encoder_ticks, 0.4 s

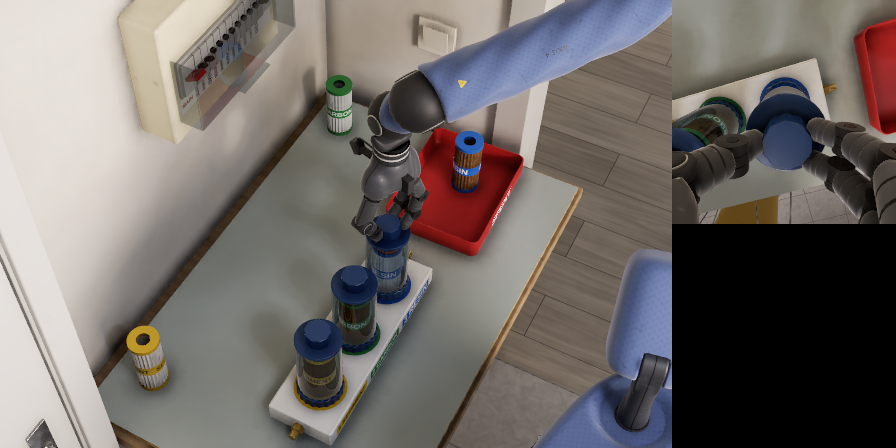R joints 144 20 -124 117 -57 38 -95, 628 -34 1084, 1 0 -100, 15 -99 1, 32, tips 0 -27 176, 15 28 178, -15 26 178. Torso joints 559. Camera -287 648 2472, 54 -34 -77, -55 -84 -1
3681,2275,640,3380,1404,2481,967,32,0,-27,176,15,28,178,-15,26,178,559

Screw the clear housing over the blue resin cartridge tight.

3647,2290,683,3373,1352,2470,1478,17,0,-4,166,15,8,172,-15,7,172,560
